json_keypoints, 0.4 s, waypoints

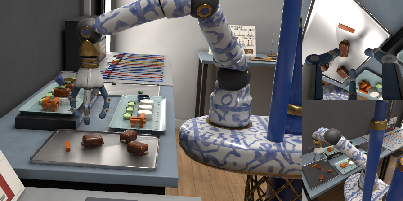R 513 193 88, 0 2 -100, 7 -100 -2, 69, tips 0 -43 147, 37 21 147, -37 21 147. Base. Camera 305 1345 450, 2 -97 -26, -100 -3 5
{"arm": {"points": [513.4, 190.9, 208.0, 510.1, 237.2, 88.7, 516.7, 148.5, 87.3], "thumb": [0.0, -42.8, 146.8], "index": [36.7, 21.1, 146.9], "middle": [-36.6, 21.2, 146.9]}, "base": [0.0, 0.0, 0.000]}

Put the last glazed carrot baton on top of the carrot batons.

{"arm": {"points": [565.9, 238.6, 208.2, 540.1, 277.9, 88.8, 590.7, 202.3, 87.6], "thumb": [0.0, -43.7, 146.8], "index": [38.1, 21.7, 146.9], "middle": [-37.7, 21.9, 146.8]}, "base": [0.0, 0.3, 0.000]}
